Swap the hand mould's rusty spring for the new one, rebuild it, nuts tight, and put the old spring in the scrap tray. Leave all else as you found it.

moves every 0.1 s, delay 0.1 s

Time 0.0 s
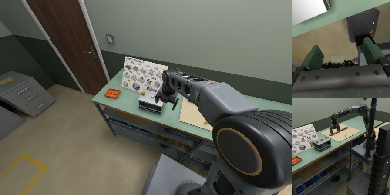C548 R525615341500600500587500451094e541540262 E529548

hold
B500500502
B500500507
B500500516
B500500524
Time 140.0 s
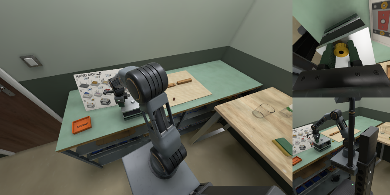C548 R453640362499600500495500600031e496545305 E472548

R501502500499558499500
R501502500499559499500
R501502500499558500500
R501502500499559500500
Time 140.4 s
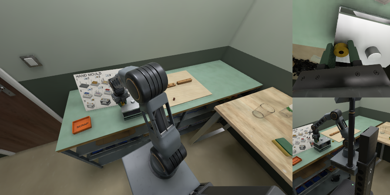C548 R453640362500600500581500558031e496545305 E472548

R501502500499559500500
R500502500499558500500
R500502500499558500500
R500501500500558500500
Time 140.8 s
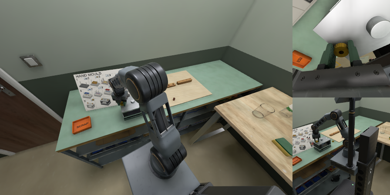C548 R453640362500600500597500474031e496545305 E472548

R500501500500559499500
R500501500499558500500
R500501500500559500500
R500501500500558499500
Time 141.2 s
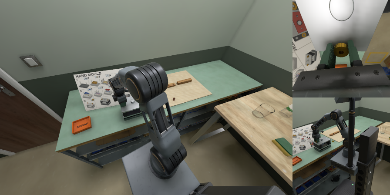C548 R453640362500600500541500409031e496545305 E472548

R500501500499558499500
R500501500499558499500
R500502500499550500510
R500502500500508500508
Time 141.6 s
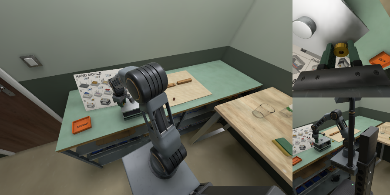C548 R453640362500600500456500410031e496545305 E472548

R500502500500465500500
R500502500499445500500
R500500501499441500500
R500499501500442500500
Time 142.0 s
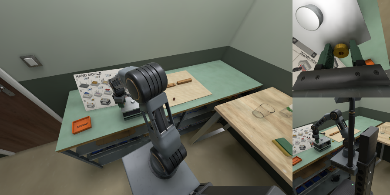C548 R453641362500600500505500400039e496545305 E472548

R500500500500443501500
R500500499500443501500
R500500500500442500500
R500500500500442500500
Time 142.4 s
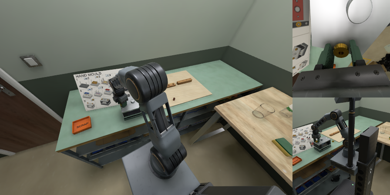C548 R453641362500600500580500440039e496545305 E472548

R500500500500442501500
R500500500500442501500
R500500500500443500500
R500500500500443500500
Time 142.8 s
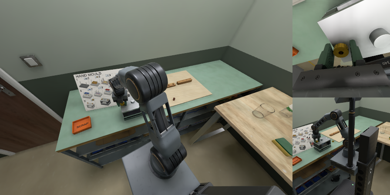C548 R453641362500600500597500525039e496545305 E472548

R500500500500443500500
R500500500500443500500
R500500500500442500500
R500500500500442501500
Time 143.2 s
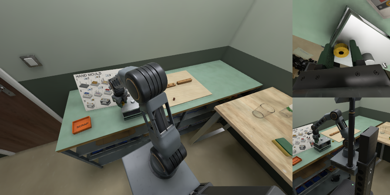C548 R453641362500600500552500585039e496545305 E472548

R500500500500442501500
R500500501500443500500
R500500501500443500500
R500500500500442500500
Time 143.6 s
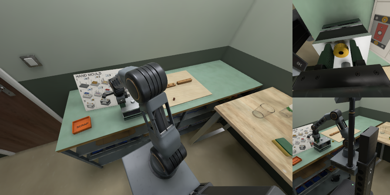C548 R453641362500600500457500590039e496545306 E472548

R501500500500442500500
R500500500500443501500
R500500500500442501481
R500500500500442500500
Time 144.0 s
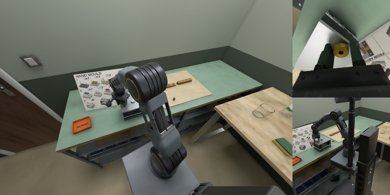C548 R453641362500600500406500534039e496545306 E472548

R500499500500447500500
R500500500500467500500
hold
hold
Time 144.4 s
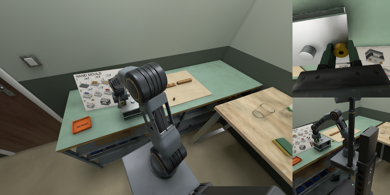C548 R453641362501600500408501462030e496545306 E472548

hold
R500500500500500500500
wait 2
R500500500500524500500
R500500500500549500500
R500500500500557500500
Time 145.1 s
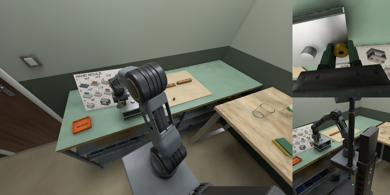C548 R453641362500600500403500476029e496545306 E472548

R500500500500557500500
R500500500500558500500
R500500500500558499500
R500500500500557499500
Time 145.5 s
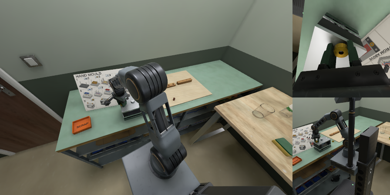C548 R453641362500600500414500551029e496545306 E472548

R500500500500557499500
R500500500500558499500
R500500500500557499500
R500500500499558499500
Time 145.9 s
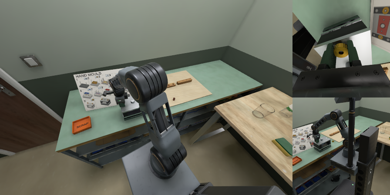C548 R453641362500600500496500600029e496545305 E472548

R500500500499558499500
R500500500499558499500
R500500500499557499500
R500500501499557499500
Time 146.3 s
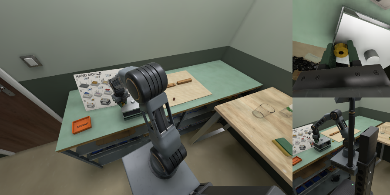C548 R453641362500600500575500566029e496545305 E472548

R500500501500558499500
R500500501500558499500
R500500501500558499500
R500500501500558499500
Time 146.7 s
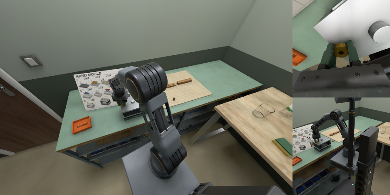C548 R453641362500600500599500485029e496545306 E472548

R500499501500558499500
R501499501500557499500
R501499501500558499500
R501499500499558499500
